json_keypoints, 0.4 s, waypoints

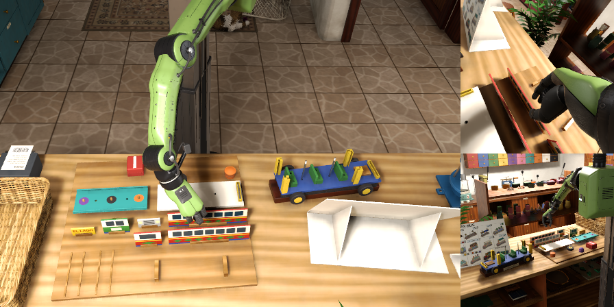R 117 -719 154, -1 29 -96, 78 -60 -19, 21, tips 15 29 124, 23 65 125, 6 65 125, -10 40 66. Base. Camera 350 -1442 1172, -13 69 -72, 97 23 4
{"arm": {"points": [118.9, -754.7, 268.5, 101.5, -707.3, 157.7, 133.2, -731.5, 149.8], "thumb": [15.1, 29.0, 123.9], "index": [23.4, 64.8, 125.0], "middle": [5.8, 64.5, 124.9], "ring": [-10.1, 40.3, 66.3]}, "base": [0.0, 0.0, 0.000]}

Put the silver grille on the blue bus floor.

{"arm": {"points": [55.7, -766.6, 256.4, 56.0, -700.1, 154.5, 76.7, -732.6, 141.4], "thumb": [15.2, 28.7, 123.9], "index": [23.4, 65.0, 125.1], "middle": [5.8, 64.2, 125.0], "ring": [-10.2, 39.6, 65.8]}, "base": [-0.5, 0.0, 0.000]}
